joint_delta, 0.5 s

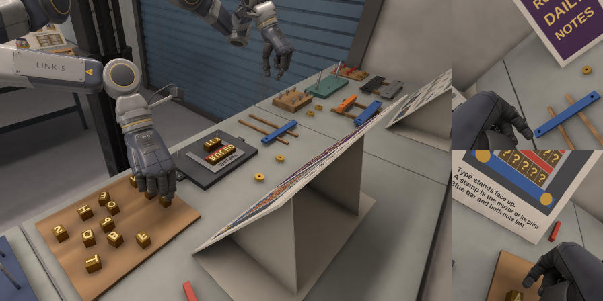R joints 55 78 -109 112 34 -70 86, 477 -209 903, 0 1 -100, 97 -24 0, 14, tips 15 26 124, 16 68 125, 7 44 74, -10 40 66, -21 39 60. L joints 78 61 -70 125 54 -92 31, 414 281 1022, -3 1 -100, -100 2 3, 10, tips 15 -29 124, 15 -65 125, 6 -43 74, -10 -40 66, -21 -39 60. Torso joints 604. Base. Camera 826 -433 1305, -51 63 -59, 75 66 5

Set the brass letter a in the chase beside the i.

R498475479482468512507501t500500500i500500500m500500499r500500500l500500500 Lt500501500i500500500m500500500r500500499l500500500 B500500500
